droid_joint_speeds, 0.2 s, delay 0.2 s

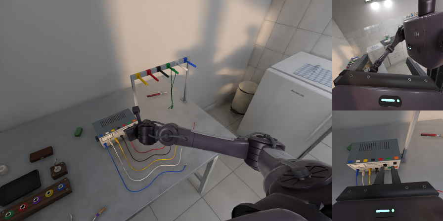R joints 31 42 -53 100 -10 -50 -111, 628 -150 112, 79 7 -61, 8 -100 0, 18. L joints 17 63 16 122 -67 67 -136, 333 165 491, -23 -97 -7, -90 24 -36, 110. Torso joints 770. Camera 126 -40 686, 63 -36 -69, -50 -87 0

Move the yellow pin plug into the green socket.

[0.07, -0.40, -0.02, -0.29, -0.23, -0.17, 0.06, 0.83, 0.00, -0.01, 0.01, 0.01, 0.00, -0.01, 0.01, 0.00, 0.000]
